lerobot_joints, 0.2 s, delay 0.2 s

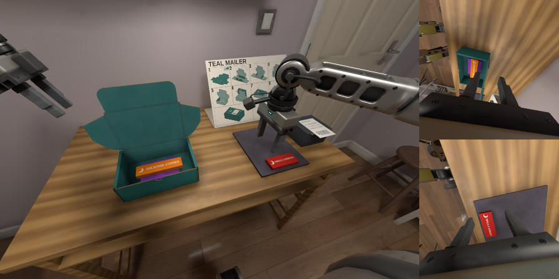R joints 87 68 -82 112 -89 95 -46, 400 -302 123, 1 1 -100, 100 1 1, 68. L joints 95 36 -69 59 -79 106 -61, 548 233 250, -3 -34 -94, 100 1 -4, 40. Torso joints 354. Base. Head -17 41. Camera 120 -25 434, 72 -22 -66, -29 -96 0
{"right_j1.pos": 86.8, "right_j2.pos": 67.7, "right_j3.pos": -81.6, "right_j4.pos": 112.4, "right_j5.pos": -89.0, "right_j6.pos": 95.1, "right_j7.pos": -45.9, "right_grip.pos": 62, "left_j1.pos": 95.2, "left_j2.pos": 36.5, "left_j3.pos": -69.0, "left_j4.pos": 59.2, "left_j5.pos": -79.2, "left_j6.pos": 105.9, "left_j7.pos": -60.7, "left_grip.pos": 36, "t1.pos": 353.7, "forward.pos": 0.0, "left.pos": 0.0, "turn_left.pos": 0.0, "pan.pos": -17.1, "tilt.pos": 41.4}

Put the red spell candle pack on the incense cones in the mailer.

{"right_j1.pos": 80.4, "right_j2.pos": 79.1, "right_j3.pos": -83.1, "right_j4.pos": 109.6, "right_j5.pos": -92.2, "right_j6.pos": 88.1, "right_j7.pos": -59.6, "right_grip.pos": 62, "left_j1.pos": 95.2, "left_j2.pos": 36.5, "left_j3.pos": -69.0, "left_j4.pos": 59.2, "left_j5.pos": -79.2, "left_j6.pos": 105.9, "left_j7.pos": -60.7, "left_grip.pos": 36, "t1.pos": 353.7, "forward.pos": -0.1, "left.pos": 0.0, "turn_left.pos": 0.0, "pan.pos": -17.0, "tilt.pos": 41.4}
